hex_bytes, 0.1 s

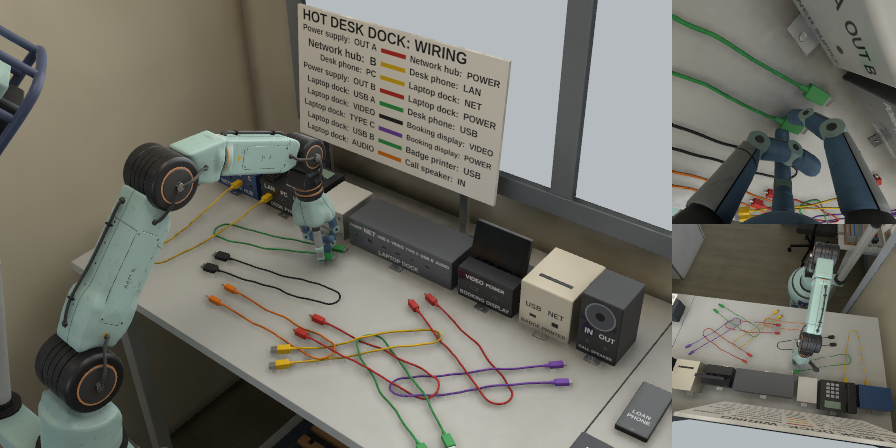R -110 1153 1518, 8 100 -3, 91 -9 -41, 22, tips 0 28 102, 14 5 148, -13 5 148. Base. Camera 1179, -4 58 81, 100 7 0

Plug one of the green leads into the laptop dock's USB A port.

7B183B719801808792F2E800800800800800800800800800800800800
